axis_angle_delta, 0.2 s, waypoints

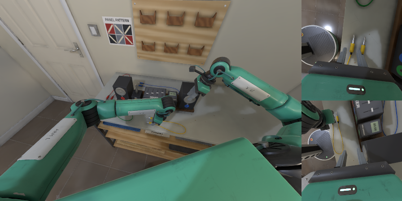R 463 -359 212, 17 30 -94, 87 -49 0, 33. L 457 -136 40, 17 29 -94, 87 -50 0, 33. Base. Camera 130 -25 635, 64 -18 -75, -28 -96 0

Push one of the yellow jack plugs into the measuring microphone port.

left position: 0.2 0.2 -0.5; rotation: 0.54 -0.83 0.11 0.1
base: 0.0 0.0 0.0
